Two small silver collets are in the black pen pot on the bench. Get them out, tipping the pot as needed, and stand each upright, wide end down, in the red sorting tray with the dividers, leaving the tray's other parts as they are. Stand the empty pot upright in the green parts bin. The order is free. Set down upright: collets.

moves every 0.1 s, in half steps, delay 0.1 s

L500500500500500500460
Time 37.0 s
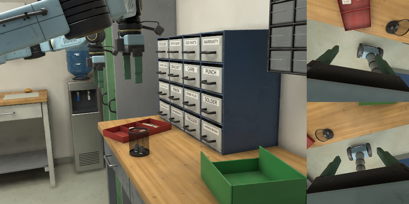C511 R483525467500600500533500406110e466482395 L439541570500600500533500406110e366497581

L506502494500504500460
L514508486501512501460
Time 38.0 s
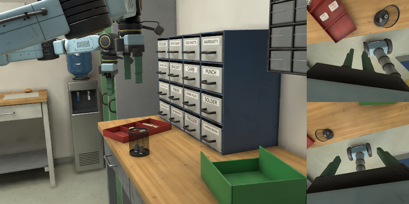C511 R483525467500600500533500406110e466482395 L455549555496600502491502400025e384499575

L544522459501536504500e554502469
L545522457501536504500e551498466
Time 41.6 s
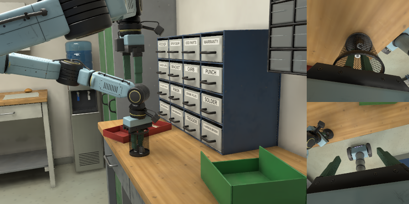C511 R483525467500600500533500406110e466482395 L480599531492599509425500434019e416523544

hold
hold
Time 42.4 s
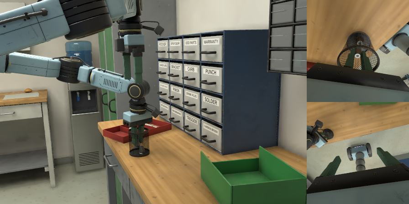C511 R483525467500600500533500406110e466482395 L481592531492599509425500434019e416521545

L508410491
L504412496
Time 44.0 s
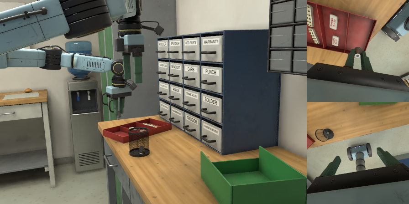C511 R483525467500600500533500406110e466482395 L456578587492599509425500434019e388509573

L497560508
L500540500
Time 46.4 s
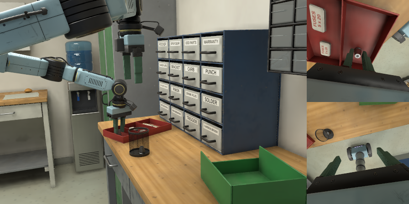C511 R483525467500600500533500406110e466482395 L455599589492599509425500434025e391521569

L500456500e494470511
L501430501
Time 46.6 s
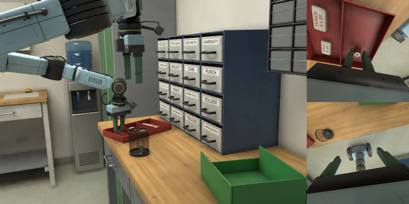C511 R483525467500600500533500406110e466482395 L455596589492599509425500434025e390519570

L503412497
L510410479499500499500
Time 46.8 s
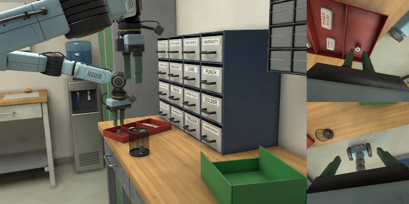C511 R483525467500600500533500406110e466482395 L455588589492599509425500434025e389515571

L520420457496500496500
L531450429493500496500
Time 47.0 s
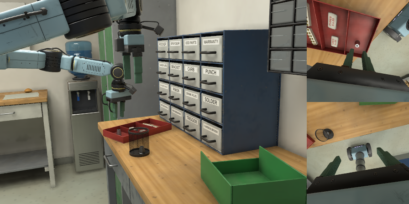C511 R483525467500600500533500406110e466482395 L457578586493599509425501434025e388511573

L539478409491498494500
L543496399491498494500e530498481
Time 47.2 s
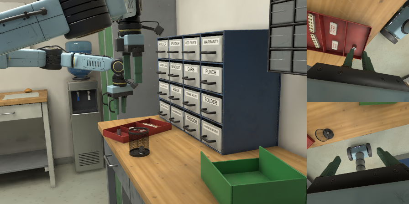C511 R483525467500600500533500406110e466482395 L460574577495600506425500434025e389509572

L545502398490500493500e532500479
L546502399490500493500e537504474
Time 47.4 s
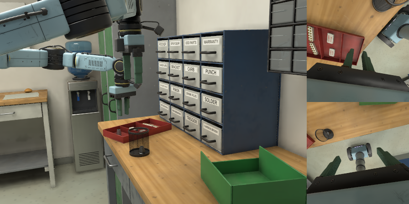C511 R483525467500600500533500406110e466482395 L464574569497600504425500434025e392509570

L545502398490500493500e539506472
L545504398491498492500
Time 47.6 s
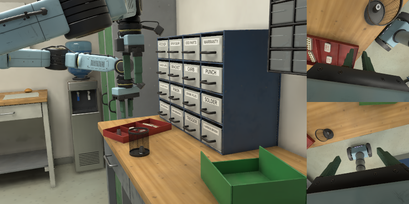C511 R483525467500600500533500406110e466482395 L470574555501600499425500434025e396509568

L543502402491498492500
L539502409491500492500
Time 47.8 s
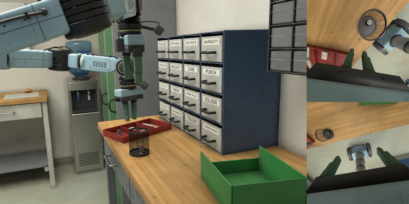C511 R483525467500600500533500406110e466482395 L475574544504600496426500433025e400510564

L535502422493500493500
L527502442493500496500
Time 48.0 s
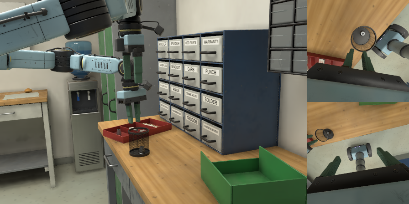C511 R483525467500600500533500406110e466482395 L479575535506600494426500433025e404512561

L518500462
L507500482499500499500
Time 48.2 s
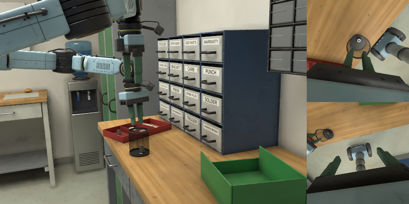C511 R483525467500600500533500406110e466482395 L482575529508599491426500433025e407513558

hold
hold
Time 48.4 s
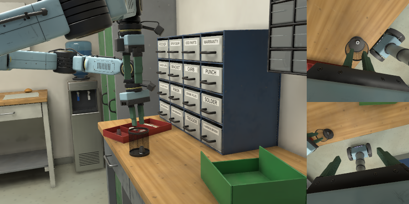C511 R483525467500600500533500406110e466482395 L483575528508599491426500433025e408513557

hold
L503524500
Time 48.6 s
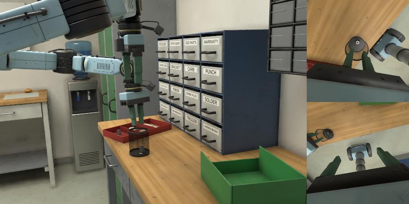C511 R483525467500600500533500406110e466482395 L483575528508599491426500433025e408513557

L506548500e503516492
L507568496e507528484
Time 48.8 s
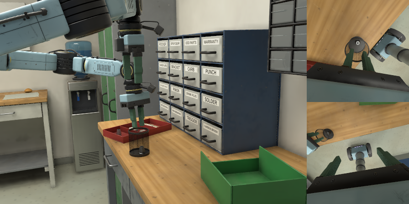C511 R483525467500600500533500406110e466482395 L483578528508599491426500433025e408514556

L507574493e507534482
L504572493e508534480
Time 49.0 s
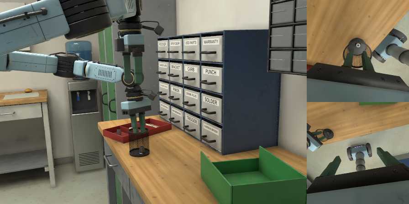C511 R483525467500600500533500406110e466482395 L484583528508599491426500433025e409517555

L506558494
L504544496
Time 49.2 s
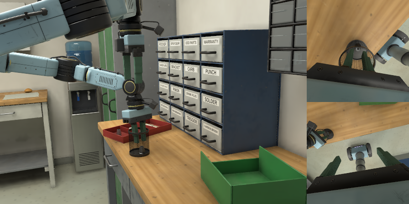C511 R483525467500600500533500406110e466482395 L484593527508599491426500433025e410520552

L503534497
L501518499
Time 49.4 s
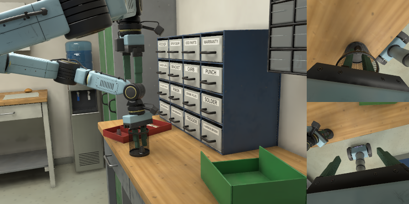C511 R483525467500600500533500406110e466482395 L485598526508599491426500433025e411523550

hold
hold
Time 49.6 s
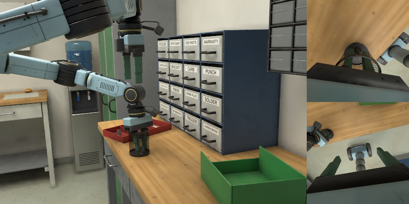C511 R483525467500600500533500406110e466482395 L485599526508599491426500433025e411524550

L500500500499498499489
hold
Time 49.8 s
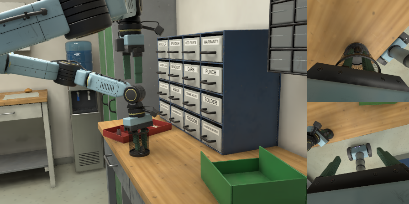C511 R483525467500600500533500406110e466482395 L485599526508599491426500433023e411524550

L500500500500500500500
hold
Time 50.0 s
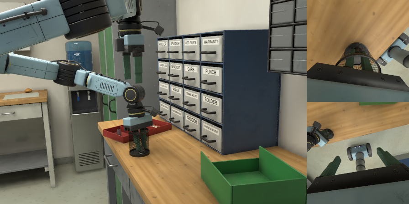C511 R483525467500600500533500406110e466482395 L485599526509599491426500432019e411524550

L500500500500500500493
L500500500500500500504
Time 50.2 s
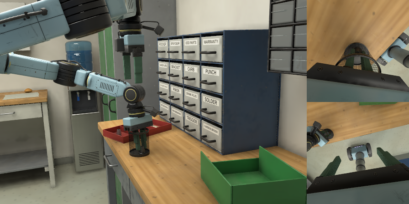C511 R483525467500600500533500406110e466482395 L485599526508599491426500433019e411524550

hold
hold
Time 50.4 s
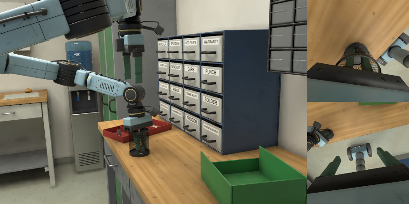C511 R483525467500600500533500406110e466482395 L485599526508599491426500433019e411524550

hold
hold
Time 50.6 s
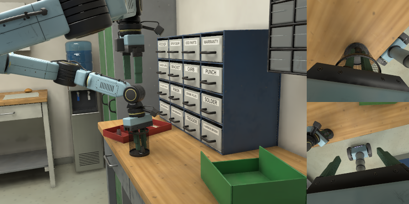C511 R483525467500600500533500406110e466482395 L485599526508599491426500433019e411524550

L499478501
L496454504
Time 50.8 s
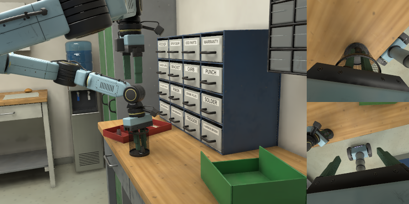C511 R483525467500600500533500406110e466482395 L485599526508599491426500433019e411524550

L494430509
L493416510
